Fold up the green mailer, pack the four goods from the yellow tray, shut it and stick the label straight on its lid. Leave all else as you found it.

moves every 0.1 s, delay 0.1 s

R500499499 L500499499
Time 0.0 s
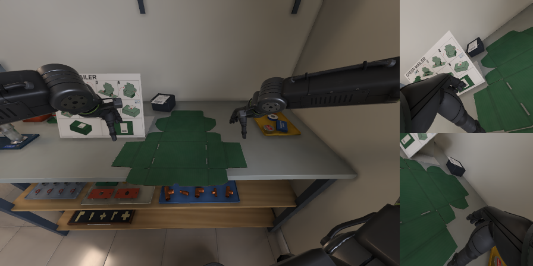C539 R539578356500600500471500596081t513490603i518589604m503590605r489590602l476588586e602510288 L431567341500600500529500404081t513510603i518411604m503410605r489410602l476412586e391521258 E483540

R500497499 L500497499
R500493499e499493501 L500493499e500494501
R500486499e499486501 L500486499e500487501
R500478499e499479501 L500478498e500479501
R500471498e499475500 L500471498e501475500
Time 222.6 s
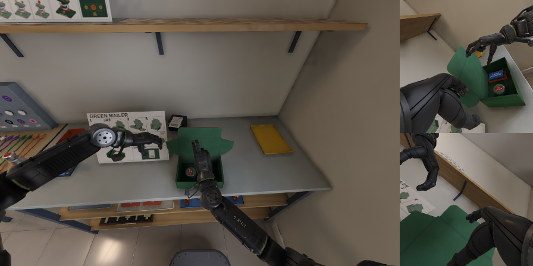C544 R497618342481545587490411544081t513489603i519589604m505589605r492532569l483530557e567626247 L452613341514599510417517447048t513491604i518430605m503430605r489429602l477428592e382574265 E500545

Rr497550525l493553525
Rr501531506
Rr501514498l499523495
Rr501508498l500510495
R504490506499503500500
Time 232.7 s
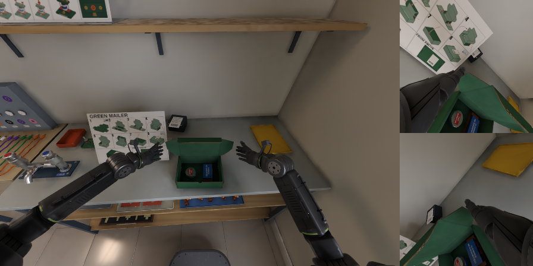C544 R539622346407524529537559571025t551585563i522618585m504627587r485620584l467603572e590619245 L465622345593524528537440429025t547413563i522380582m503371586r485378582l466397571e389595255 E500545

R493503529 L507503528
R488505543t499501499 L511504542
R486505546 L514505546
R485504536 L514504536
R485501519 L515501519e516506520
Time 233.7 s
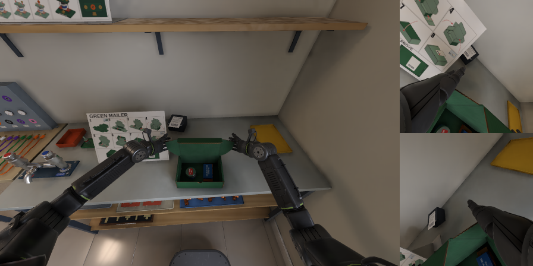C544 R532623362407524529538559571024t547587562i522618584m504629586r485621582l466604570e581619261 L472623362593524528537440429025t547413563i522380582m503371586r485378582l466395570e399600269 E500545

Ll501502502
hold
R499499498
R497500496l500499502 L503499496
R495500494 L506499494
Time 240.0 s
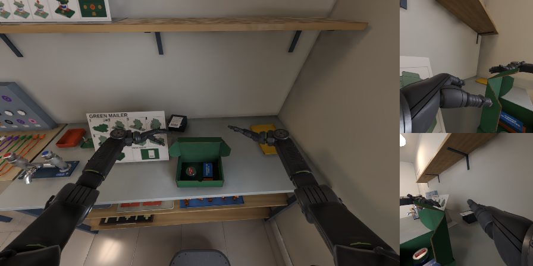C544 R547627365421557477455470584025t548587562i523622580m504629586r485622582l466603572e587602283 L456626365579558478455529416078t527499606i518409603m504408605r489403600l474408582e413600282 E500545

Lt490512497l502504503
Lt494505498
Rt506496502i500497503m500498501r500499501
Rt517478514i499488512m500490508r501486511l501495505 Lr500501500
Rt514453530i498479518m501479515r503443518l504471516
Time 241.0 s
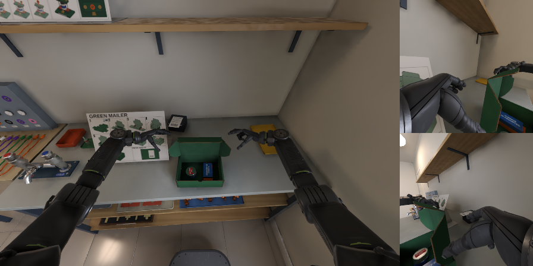C544 R547627365421557477455470584081t520494605i520590604m505591605r492533560l481532553e587602283 L456626365579558478455529416081t513511603i518411604m504410605r489410602l476412585e413600282 E500545

Rt494495498r500500496l501500497
Rt496498499
hold
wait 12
R495499499t500508502i500497501m500497500 L505499499t500491502i500507502m500503500r500503500l500502501
R490499499t500514501i500491501m500491500 L510499499t500486502i500512502m500509500r500508500l501506503
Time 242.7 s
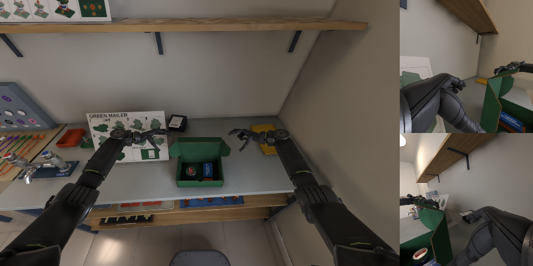C544 R547627365421557477455470584081t512489603i520590604m506590605r492533556l482532550e587602283 L456626365579558478455529416081t513511603i518411604m504410605r489410602l476412585e413600282 E500545

R486499500501500500500t500515501i500486501m500488500 L514499499501500500500t500485501i500515501m500512500r500511500l501509504
R486499500t500505500i500488500m500488500 L515499499t500495500m500511500r500511500
R486499500t500504500i500496500m500495500 L515499499t500496500i500502499m500505500r500504500l500505503
R486499500501500500500i500497500m500495500 L514499500501500500500i500501500m500505500r500504500l500505502
R486499500t500509500i500497500m500498500r500500499l501500499 L515499500t500494500m499500500r500503500
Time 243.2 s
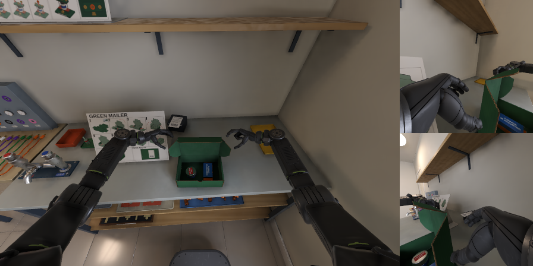C544 R542627366421557478454470584060t513504604i519575605m505576605r492533556l482532550e585604283 L462626365579558478455530416059t513496605i518426605m504423605r489423602l477421590e415601282 E500545

R486499500t500501500i500498500r499500500l501500500 L515499500t500488500i500506500m500502500
R486499500m500499500 L515499499t500499500i500501500
R487499499 L514499499t500503500i500499500m500502500
R490499499501500500500m500499500 L510499499501500500500t500506500m500502500
hold
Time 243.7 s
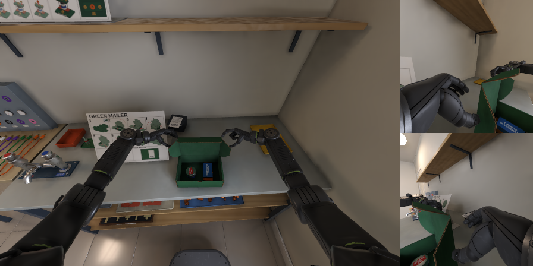C544 R536626366421557478454469583055t513506604i519573605m505574605r491533556l482532550e582605284 L468626366578558478455530416053t513492605i518428606m504426605r489426602l477425591e417602283 E500545

Rr501500500
hold
hold
R498499496 L502499496
R495499494 L505499494
R493499491e503502495 L507499491
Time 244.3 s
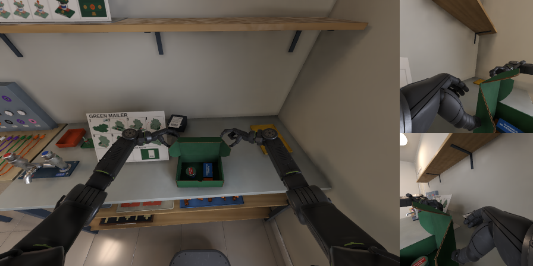C544 R535627366421557478454469583055t513506604i519573605m505574605r492533556l482532550e582605283 L469626365579558479455531416054t513494605i518427606m504427606r489426602l477425591e417603282 E500545

R491499490 L509499490
R491500490 L510500490
R490500490 L511500491
R489499492 L512499492
R487499493 L513499493
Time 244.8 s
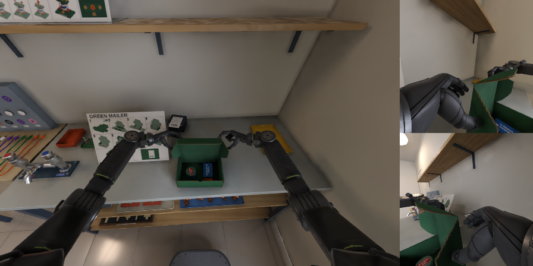C544 R531627363421558478454469583056t512505604i519573605m505574605r492533556l483532550e583607280 L473627362578558479455531416055t512495605i518427606m504427606r489426602l477425591e416605279 E500545

R487499494 L513499494
R487499496t502501500 L513499496t502499500
R491500497 L510499497
R494500497501500500500 L506500497
R497502490506500500500t502502500 L503502490505499500500t503498500
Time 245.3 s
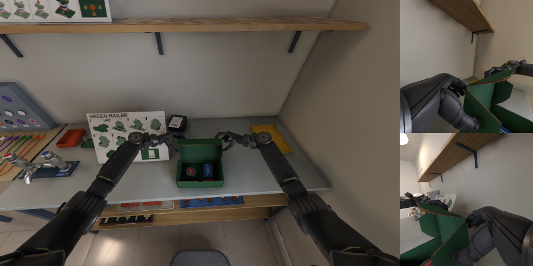C544 R526627361421558478454469583057t512504604i519573605m505574605r492533556l483532550e582609279 L478627361578558479454531416057t511496604i518427606m504427606r489426602l477425591e417606279 E500545

R499504483511500500500 L502505483511499500500t503497500e493510482
R500507477516500500500t502503501 L501507476516500500500
R500509474518500500500 L501509474519500500500
R500511474519500501500 L501511474520500500500t502498500
R500514476519500501500t502501500 L501513476520500500500
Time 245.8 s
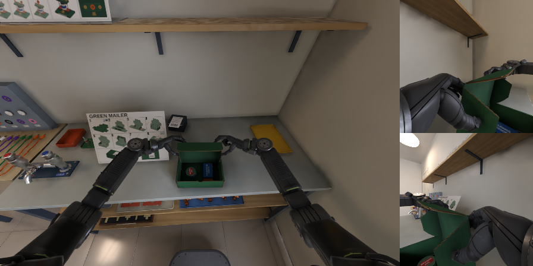C544 R526629354421561489454454576054t513506605i519573605m505574605r492533556l483532550e584615268 L478629354578562490454546423055t513494604i518427606m504427606r489426602l477425591e415612268 E500545

R500516478519500501500 L501515477519500499500
R499518479520500500500 L500517479519500500500
R500518480520500500500t501499500i501498500 L499519480519500500500
R502519481519499499500 L498520482519501501500t500500501
R506519484517497496500t500499500 L494519484517503504500
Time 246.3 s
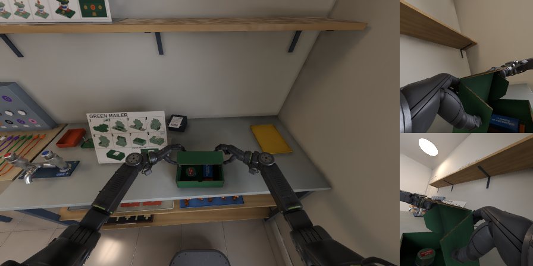C544 R526636346421561507454434559055t514507605i520574605m505574605r492533556l483532550e580621257 L478636346578562508454565440054t514493604i518426606m504427606r489426602l477425591e418618257 E500545

R511518487515495493500i500497500 L490518487515505507500t500501501
R515516490514494491500t500499500 L486516490514506509500t500501500
R516516491513493491500 L485516492513507510500r500502500l500502500
R513518492514495493500t499499500i499495500 L488518492514505508500t499493499i500504500m500502499r500506500l500505500
R508520492516497495500t499500500 L493519492516503505500t499492500i500505500
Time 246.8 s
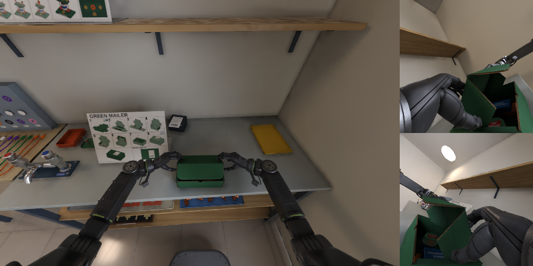C544 R531644342427566516443428540056t513506605i521576605m505574605r492533556l483532550e581621255 L473644341572567517443571459056t514494605i518425606m504427605r489427602l477426591e418619254 E500545

R503515493512499498500i499494500 L498515493512501502500m500503500r500504500l500503500
Lt500505500i500501500m500499501r500496500l500497501
R500502498i499494501
Lm500498500
Li499501500l500498500
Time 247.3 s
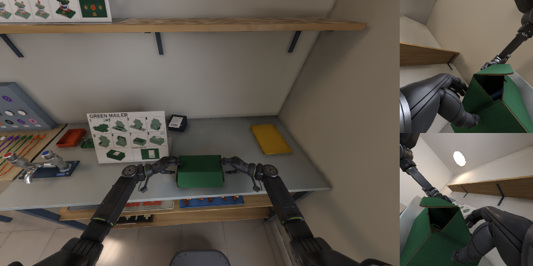C544 R533649341428566523441425530056t513505605i520574605m505574605r492533556l483532550e579622254 L472649340571567524441574469053t513493605i518426605m504428606r489427603l477426592e420620253 E500545

hold
R505495500498501502500t500495500i500501500m500505500 L495493499498499498500t500506500i499495500m500494500r500494500l500494498
R513485501495503505500i500502500 L486483500495497494500t500511500i500489500m500489500r500489500l500491496
R519475501493504509500t500495500i500503500 L480474501492495490500t500515499i500487500m500484500r500486500l500488494
R522469500491505511500i501502500 L478472504490494490500r500491500e486494496
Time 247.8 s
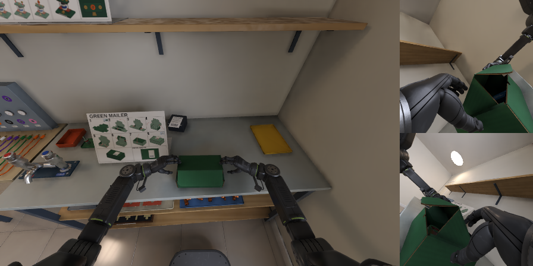C544 R536645341426563522445424535064t512501605i519576606m505578605r492533556l483532550e581621253 L468644340573564523446576464076t513505605i517416605m503417606r489416603l477420590e418620252 E500545

R515467498491508506500e516496486 L483478510488495497500i501495499r500494499l499492496e481489505
R503465496492514497500i500502500e522495475 L492487520484496511500e476481520
R490462493492520487500e529491469 L499496528481498523500
R480460491493523481500e535485473 L503502534480499529500
R475457489494524480500e529485484 L505506536480499531500
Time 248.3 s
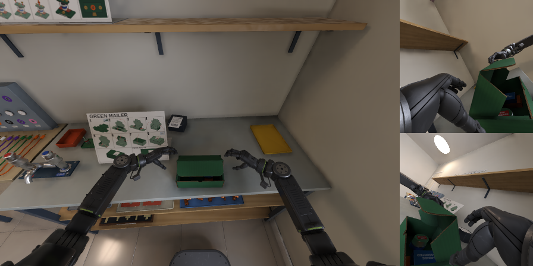C544 R537631340437572528449434556066t512500605i520578606m505578605r492533556l483532550e591618244 L465640349561579510437555445081t513510603i518411604m503410605r489410602l476412586e409612261 E500545

R472455488496523480500e505498495 L505507537481499532500
R470456489497524480500e473515505 L507508535482499531500
R469460492496525480500e446525516 L509511531484499528500
R466465493497524483500e436524521 L513516522487499523500
R458473492500516491500 L519522511
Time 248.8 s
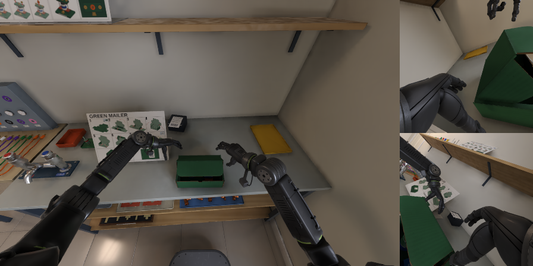C544 R524614336473588538455453576066t512500605i520579606m505578605r492533556l483532550e581623246 L467645362523596486424509436081t513510603i518411604m503410605r489410602l476412585e415600284 E500545

R450482490503508497500e452511514 L524527501
R442489489505503501500e469505515 L526529493
R448494489504501502500e483500516 L523527490
R466496493503500502500 L516523488
L509516490
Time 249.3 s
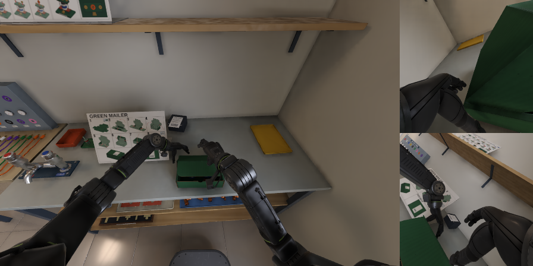C544 R504609332477587544460450577066t512500605i520579606m505578605r492533556l483532550e567626252 L476657361518597484424503435081t513510603i518411604m503410605r489410602l476412585e423603286 E500545

L504508493
L502503496
hold
hold
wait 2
R482514497e500499505 L500499498
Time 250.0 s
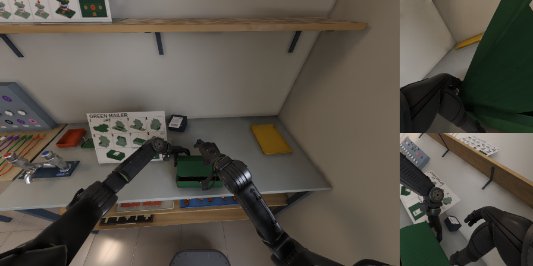C544 R503609332476586544460450577066t512500605i520579606m505578605r492533556l483532550e567626252 L477660359518597484424504435081t513510603i518411604m503410605r489410602l476412585e423604285 E500545

R464527496e498498509 L500499497
R460533498e495499508
R469529500500499500500e496498508
R481525502e501498508
R489522502e503498505 Li499500500
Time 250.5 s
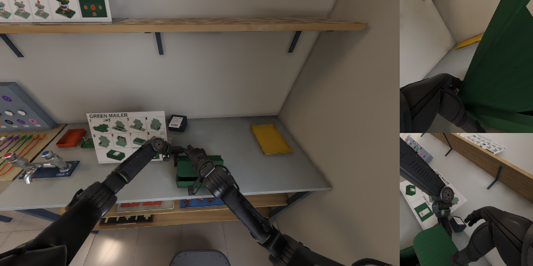C544 R491620332477587544460450577066t512500605i520579606m505578605r492533556l483532550e566625255 L477660359518597484424504435081t513510603i518410604m503410605r489410602l476412585e423604285 E500545

R495521501e503500500
R498521500e502501496 Li500501500
R500522500
R500521501
R500521503t501501500
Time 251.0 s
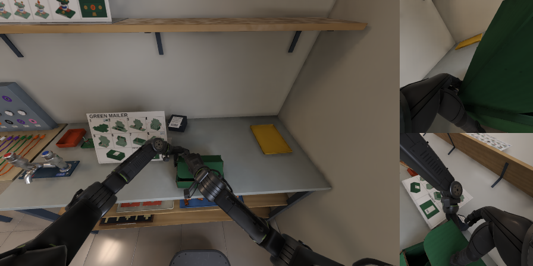C544 R488629333476587544460450577067t512499605i520579606m505578605r492533556l483532550e567625254 L477660359518597484424504435081t513510603i518411604m503410605r489410602l476412585e423604285 E500545

R500521504
R501521506
R501520507
R500518507500500500500t500502500
R500517505499500499500
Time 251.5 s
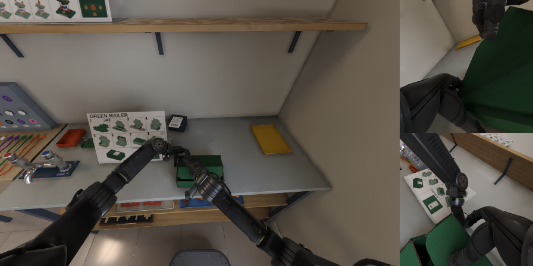C544 R488638336476587544460450577068t514498604i520579606m505578605r492533556l483532550e566626253 L477660359518597484424504435081t513510603i517411604m503410605r489410602l476412585e423604285 E500545

R500516503498500498500t499503500
R500516500496500498500t499504500
R499515499494500497500t498505501
R499514498492501496500
R499510498489502494500t497504501 Li501501500
